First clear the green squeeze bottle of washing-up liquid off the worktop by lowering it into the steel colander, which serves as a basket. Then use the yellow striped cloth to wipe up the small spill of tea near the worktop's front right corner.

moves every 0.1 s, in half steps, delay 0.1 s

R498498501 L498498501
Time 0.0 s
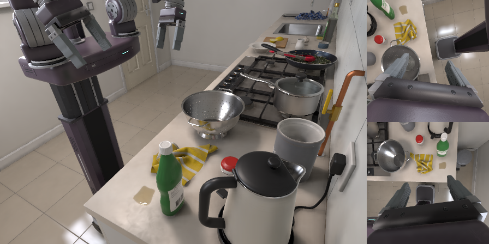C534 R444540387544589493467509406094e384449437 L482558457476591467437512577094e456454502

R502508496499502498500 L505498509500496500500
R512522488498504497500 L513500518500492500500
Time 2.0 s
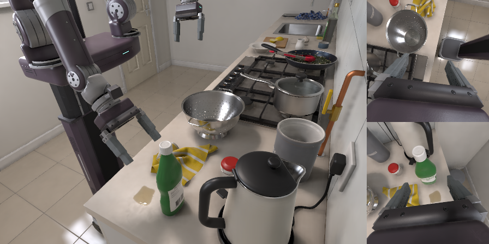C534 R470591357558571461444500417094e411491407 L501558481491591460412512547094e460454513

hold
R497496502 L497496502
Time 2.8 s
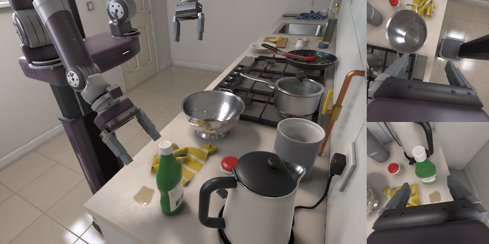C534 R470591357558571460444500417094e411491407 L501558481491591460412512547094e460453513

R543538481
R554548477499498498500
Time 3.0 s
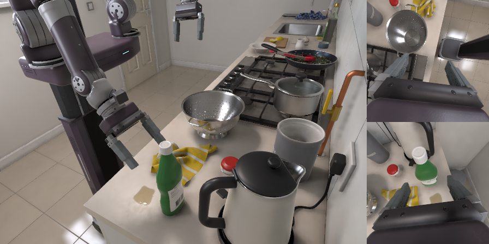C534 R474595356559571460444500417094e413494406 L501558481491591460412512547094e460453513

R548548476
R536540478
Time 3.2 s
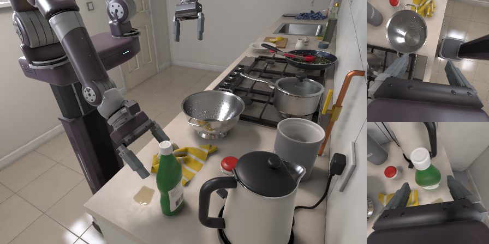C534 R479599353559571461444500417094e418500403 L501558481491591460412512547094e460453513

R527532484
R521526485
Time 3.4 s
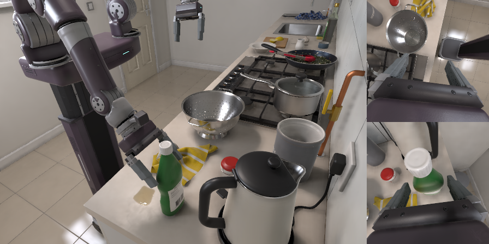C534 R484604351559571461445500417094e421506400 L501558481491591460412512547094e460453513

R514520489
R510512494
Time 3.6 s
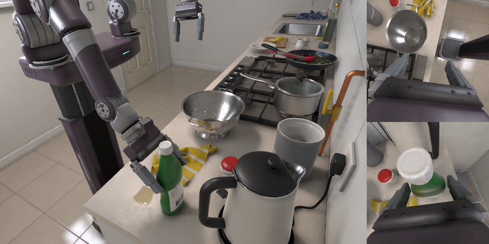C534 R487608348559570461445500417094e423509399 L501558481491591460412512547094e460453513

hold
hold
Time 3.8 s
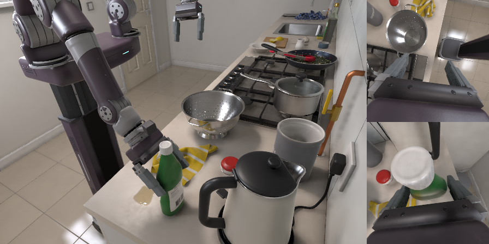C534 R488609348559570461445500417094e424511398 L501558481491591460412512547094e460453513

hold
R498498501500500500460
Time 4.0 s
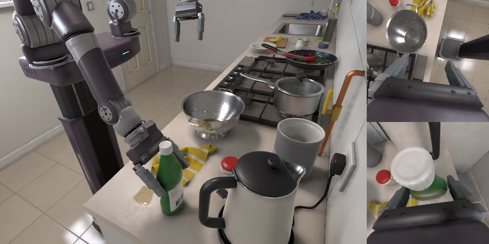C534 R488609348559570461445500417094e424512398 L501558481491591460412512547094e460453513

R498498501500500500460
R498498501500500500460
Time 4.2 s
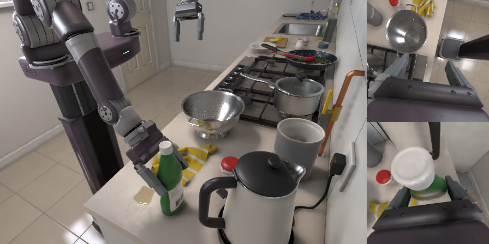C534 R488609348559570461445500417076e424512398 L501558481491591460412512547094e460453513

R498500501500500500490
R498500501500500500490
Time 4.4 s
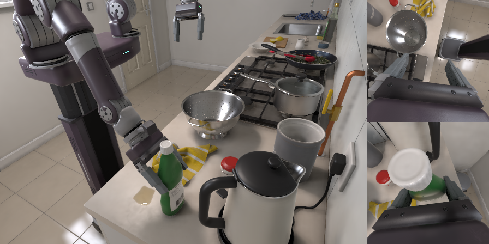C534 R488609348559570461445500417077e424512398 L501558481491591460412512547094e460453513

R498500501500500500490
hold
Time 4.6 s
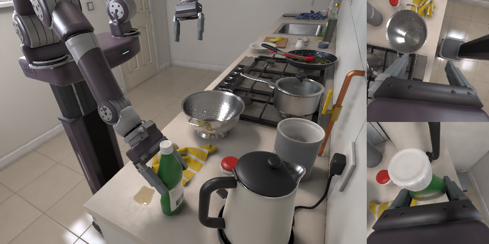C534 R488609348559570461445500417077e424512398 L501558481491591460412512547094e460453513

hold
hold
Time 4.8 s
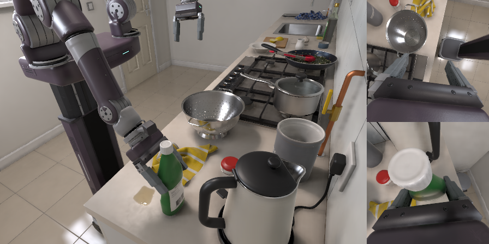C534 R488609348559570461445500417077e424512398 L501558481491591460412512547094e460453513

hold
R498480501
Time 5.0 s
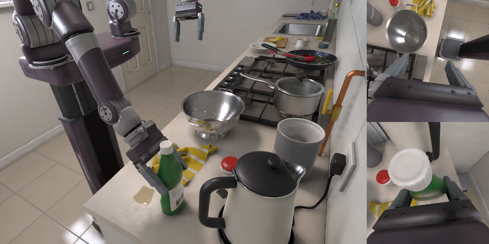C534 R488609348559570461445500417077e424512398 L501558481491591460412512547094e460453513

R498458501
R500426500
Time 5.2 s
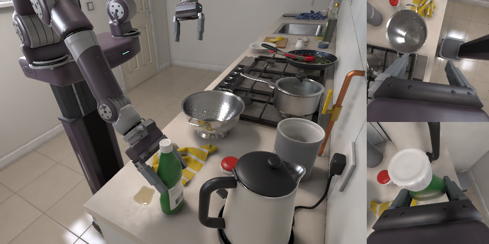C534 R488607348559571461445500417077e424510398 L501558481491591460412512547094e460453513

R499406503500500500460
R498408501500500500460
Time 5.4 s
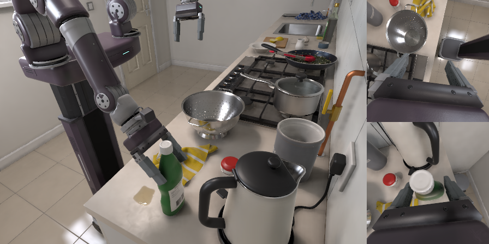C534 R488598348559570461444500417078e423505399 L501558481491591460412512547094e460453513

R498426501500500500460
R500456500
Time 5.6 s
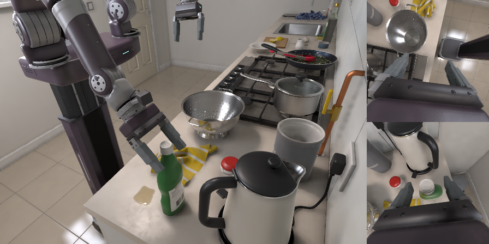C534 R488589348559570460444500417078e421497401 L501558481491591460412512547094e460453513

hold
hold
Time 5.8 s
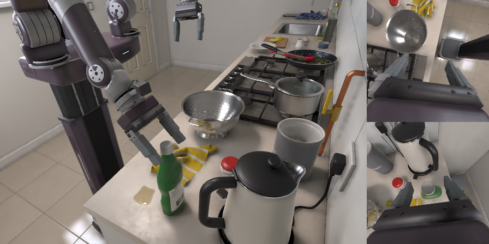C534 R488585348559571461444500417077e420493402 L501558481491591460412512547094e460453513

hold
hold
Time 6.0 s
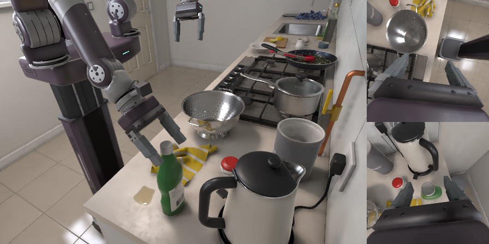C534 R488586348559571461444500417077e420493402 L501558481491591460412512547094e460453513

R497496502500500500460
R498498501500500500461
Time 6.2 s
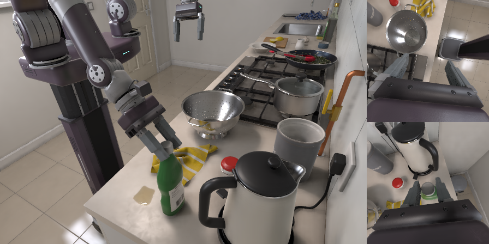C534 R488586348559571461444500417037e420493402 L501558481491591460412512547094e460453513

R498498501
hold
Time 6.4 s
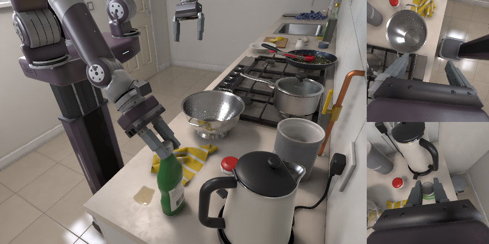C534 R488585348559571461444500417029e420492402 L501558481491591460412512547094e460453513

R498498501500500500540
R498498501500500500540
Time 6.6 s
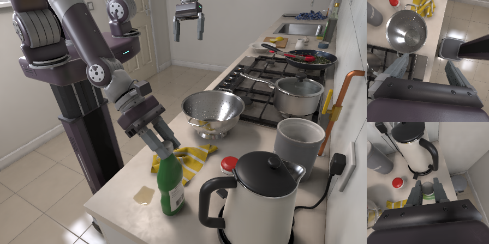C534 R488585348559571461444500417029e420492402 L501558481491591460412512547094e460453513

R498498501500500500540
R498498501500500500525
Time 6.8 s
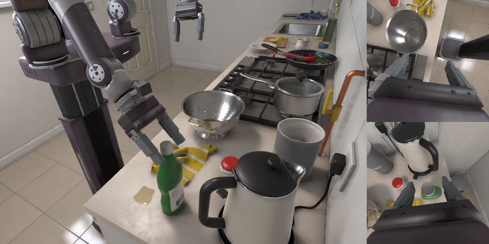C534 R488585348559571461444500417069e420492402 L501558481491591460412512547094e460453513

hold
hold
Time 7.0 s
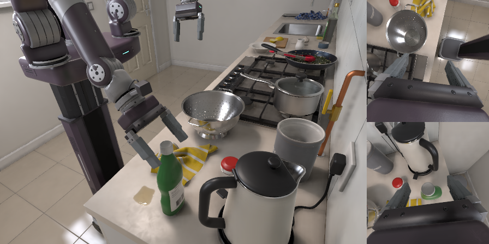C534 R488585348559571461444500417094e420492402 L501558481491591460412512547094e460453513

hold
hold
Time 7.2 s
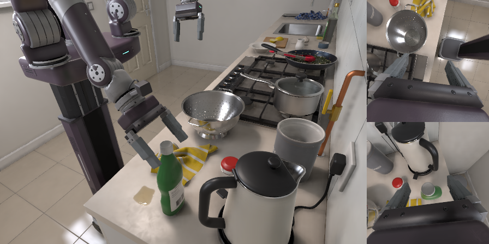C534 R488585348559571461444500417094e420492402 L501558481491591460412512547094e460453513

R495514503
R492532507
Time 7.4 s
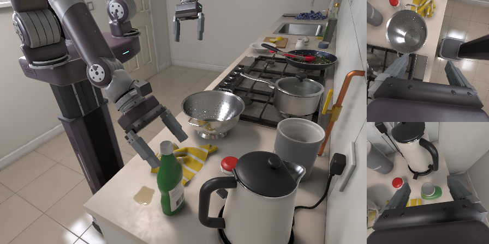C534 R488586348559571461444500417094e420492402 L501558481491591460412512547094e460453513

R494550506499498498500
R495562503
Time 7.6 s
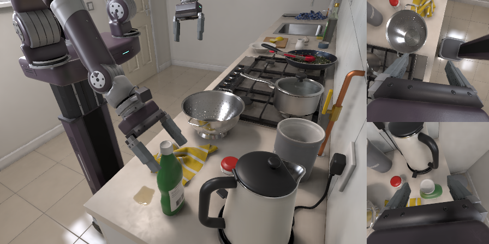C534 R487590349559571461445500417094e420495402 L501558481491591460412512547094e460453513

R497562502500498500500
R500552500
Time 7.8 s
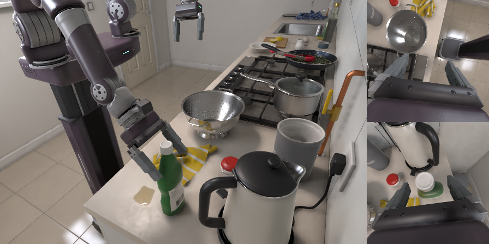C534 R487598349559571462445500416094e421501400 L501558481491591460412512547094e460453513

R503546498
R503538498
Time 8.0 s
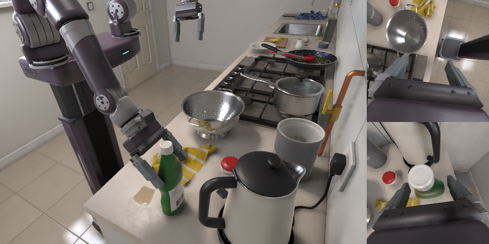C534 R487604348559571462446500416094e423506399 L501558481491591460412512547094e460453513

R500526500
R500514500
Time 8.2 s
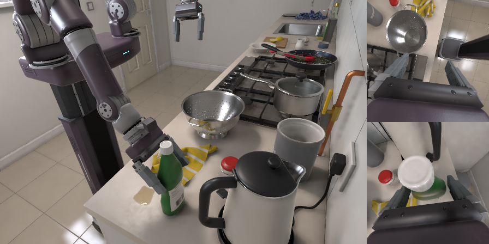C534 R488608348559571462446500416094e424510398 L501558481491591460412512547094e460453513

R498506501
hold
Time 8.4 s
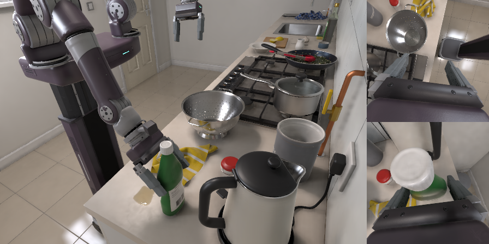C534 R488609348559571462446500416094e424511398 L501558481491591460412512547094e460453513

hold
R498498501500500500460
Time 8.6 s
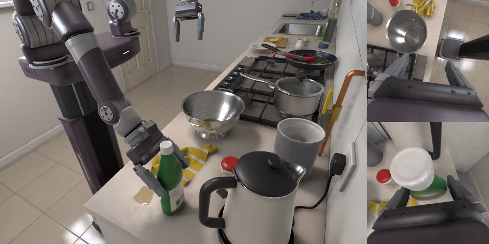C534 R488609348559571462446500416094e424512398 L501558481491591460412512547094e460453513

R498498501500500500460
R498500501500500500460
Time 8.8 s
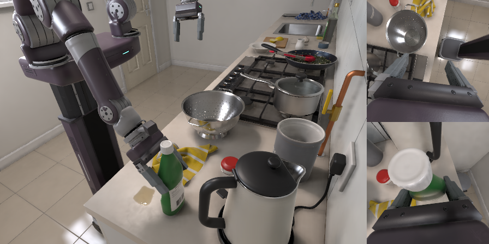C534 R488609348559571462446500416077e424512398 L501558481491591460412512547094e460453513

R498500501500500500490
R498500501500500500490
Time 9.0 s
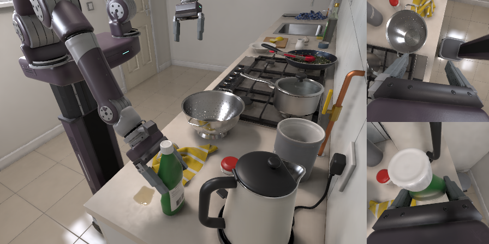C534 R488609348559571462446500416077e424512398 L501558481491591460412512547094e460453513

R498500501500500500490
hold
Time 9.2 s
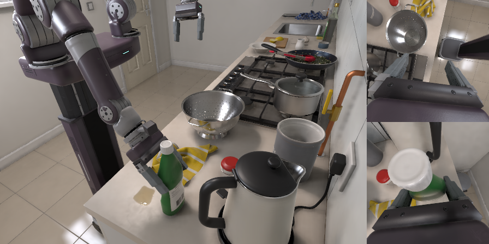C534 R488609348560571462446500416077e424512398 L501558481491591460412512547094e460453513

hold
hold
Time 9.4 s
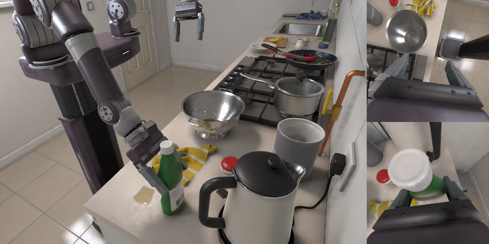C534 R488609348560571462446500416077e424512397 L501558481491591460412512547094e460453513

hold
R498480501
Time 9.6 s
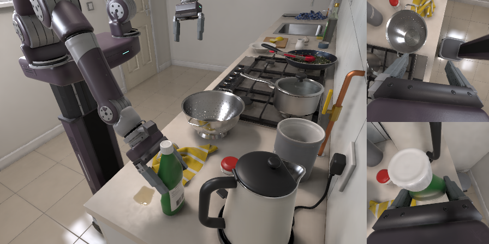C534 R488609348560571462446500416077e424512397 L501558481491591460412512547094e460453513

R498458501
R501424502
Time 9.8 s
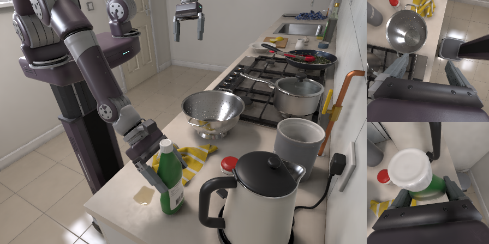C534 R488607348559571462446500416077e424511398 L501558481491591460412512547094e460453513

R499404503
R498404501
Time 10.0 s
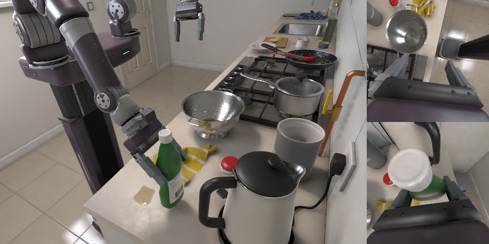C534 R488598348559571462446500416077e423505399 L501558481491591460412512547094e460453513

R498426501
R502456499
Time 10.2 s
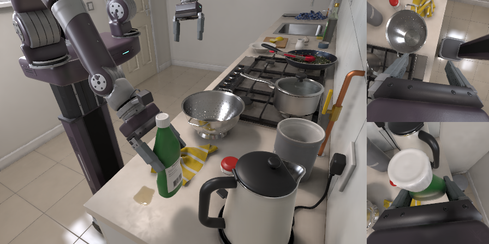C534 R488591348559571462446500416077e421496401 L501558481491591460412512547094e460453513

hold
hold
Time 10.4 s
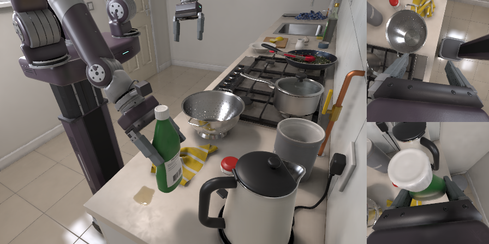C534 R488586348559571462446500416077e420492402 L501558481491591460412512547094e460453513

hold
hold
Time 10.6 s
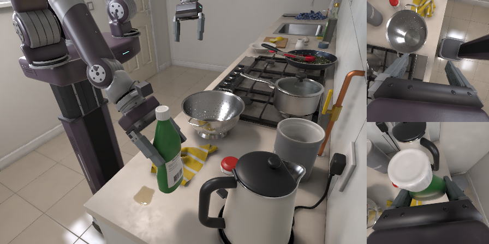C534 R488586348559571462446500416077e420492402 L501558481491591460412512547094e460453513

hold
R495496503
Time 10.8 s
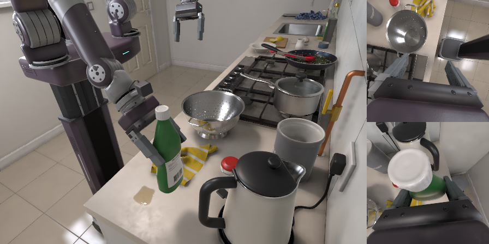C534 R488586348559571462446500416077e420492402 L501558481491591460412512547094e460453513

R497496502
hold
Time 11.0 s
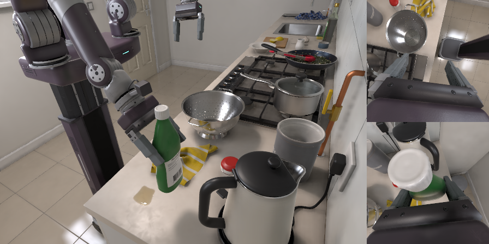C534 R488585348559571462446500416077e420492402 L501558481491591460412512547094e460453513

hold
hold
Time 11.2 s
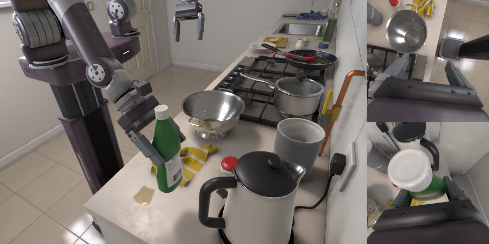C534 R488585348559571462446500416077e420492402 L501558481491591460412512547094e460453513

R498496504
R498484504
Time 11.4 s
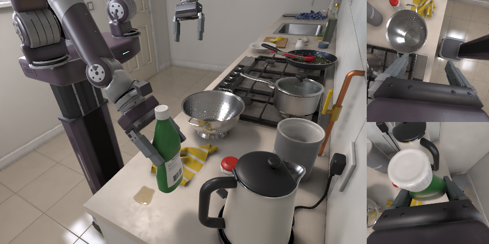C534 R488585348559571462446500416077e420492402 L501558481491591460412512547094e460453513

R499462505
R507442524499494498500
